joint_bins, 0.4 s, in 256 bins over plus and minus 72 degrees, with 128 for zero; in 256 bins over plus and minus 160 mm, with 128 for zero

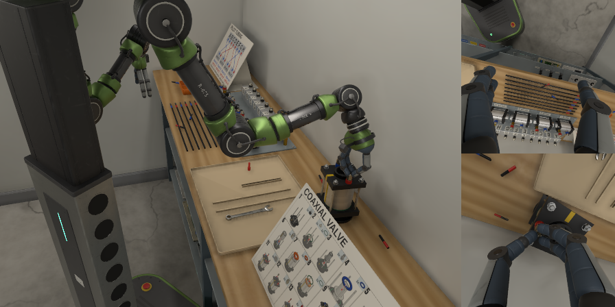R joints 35 21 87 -34 -88 -122, 484 -580 1070, 0 1 -100, 15 99 1, 0, tips 0 -10 145, 12 7 146, -12 8 146. L joints 7 -6 130 -34 -99 -135, 413 321 1122, 0 0 -100, 42 91 0, 126, tips 0 75 145, 12 -74 147, -12 -74 147. Torso joints 817. Base. Camera -518 -900 1780, 65 52 -55, 63 -78 1

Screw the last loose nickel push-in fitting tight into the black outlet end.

128 124 137 133 135 110 1 128 129 128 128 129 129 128 127 128 129 128 128 128 128 128 255 128 128 128 128 128 128 128 128 128 128 128 128 128
